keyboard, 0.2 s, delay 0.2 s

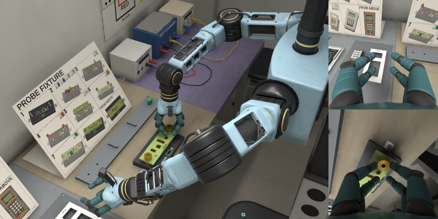R 17 1012 1019, 1 99 -13, 100 0 5, 22, tips 19 -18 131, 19 20 131, -19 14 131, -19 -16 131. L -210 969 699, -77 58 26, 33 0 95, 32, tips 19 24 131, 19 -24 131, -19 -24 131, -19 24 131. Base. Camera 1080, 0 67 74, 100 0 0

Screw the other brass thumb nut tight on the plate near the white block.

R> a6 w5 e25 x19 thumb 0 1 0 index 0 -1 0 middle 0 1 1 ring 0 0 2
